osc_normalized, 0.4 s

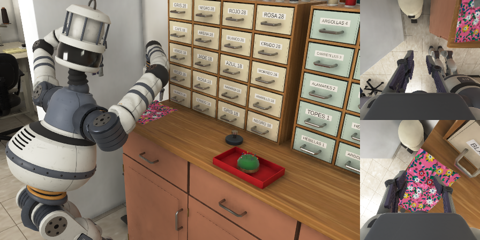R 482 109 923, 8 16 -98, 60 -79 -8, 65. L 319 300 1030, 0 0 -100, 0 -100 0, 30. Camera -454 -1087 1462, 62 67 -40, 73 -68 0

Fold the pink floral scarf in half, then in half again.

[-0.137, -0.106, 0.015, -0.128, -0.013, 0.713, -0.27, 0.000, 0.000, 0.000, 0.000, 0.000, 0.000, 0.50]
